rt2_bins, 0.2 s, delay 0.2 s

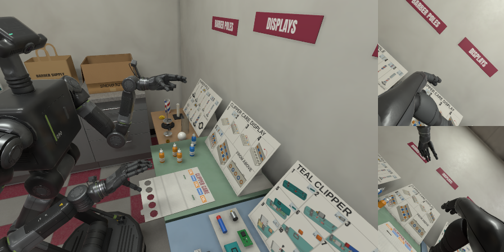R 373 -126 151, 87 18 -45, 38 32 87, 96, tips 15 -12 123, 21 106 124, 4 106 125, -13 107 122, -28 104 102. L 522 171 418, 73 -68 -7, -68 -72 -10, 96, tips 15 12 123, 23 -106 124, 6 -106 125, -10 -40 67, -21 -39 59. Base. Camera 504 -678 729, 8 84 -54, 100 -9 0

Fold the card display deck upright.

0 123 124 121 138 139 122 0 128 128 128 128 128 128 128 128 128 128 128 128 128 128 128 128 128 128 128 128 128 0 128 128 128 128 128 128 128 128 128 128 128 128 128 128 128 128 128 128
